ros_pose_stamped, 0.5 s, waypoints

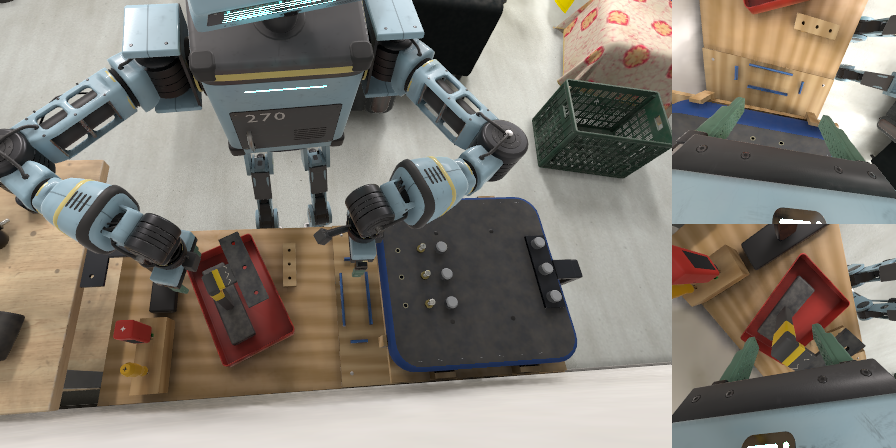R 418 -266 1008, 0 1 -100, -94 34 1, 76. L 433 113 1052, 0 0 -100, -99 11 0, 104. Base. Camera 693 -35 1836, -38 13 -91, 17 98 7
right_pose: {position: {x: 0.4177, y: -0.2661, z: 1.0084}, orientation: {x: -0.576, y: 0.818, z: 0.003, w: 0.000}}
right_gripper: {position: 0.0759}
left_pose: {position: {x: 0.4335, y: 0.1125, z: 1.0519}, orientation: {x: 0.669, y: -0.743, z: 0.002, w: 0.001}}
left_gripper: {position: 0.1042}
base: {forward: 0.0000, left: 0.0000, turn_left: 0.000}

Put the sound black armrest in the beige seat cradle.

right_pose: {position: {x: 0.3913, y: -0.3027, z: 1.0122}, orientation: {x: -0.231, y: 0.973, z: 0.002, w: -0.001}}
left_pose: {position: {x: 0.4335, y: 0.1125, z: 1.0520}, orientation: {x: 0.669, y: -0.743, z: 0.002, w: 0.001}}
